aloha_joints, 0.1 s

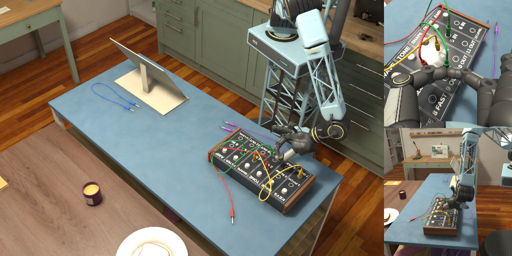R joints -47 52 25 103 -63 76 -110, 465 452 110, 47 -55 -69, -75 -66 1, 0, tips 0 -12 157, 30 110 168, 0 6 158, -30 111 168. Torso joints 591. Base. Camera 1332 1197 1325, -38 -60 -70, -84 54 0
[-0.817, 0.912, 0.437, 1.790, -1.100, 1.319, -1.919, 0.00, 0.000, -0.012, 0.157, 0.030, 0.110, 0.168, 0.000, 0.006, 0.158, -0.030, 0.111, 0.168, 0.591, 0.000, 0.000, 0.000]

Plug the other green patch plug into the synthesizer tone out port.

[-0.818, 0.920, 0.434, 1.786, -1.103, 1.316, -1.917, 0.00, 0.000, -0.014, 0.157, 0.030, 0.105, 0.172, 0.000, 0.007, 0.158, -0.030, 0.105, 0.171, 0.591, 0.000, 0.000, 0.000]
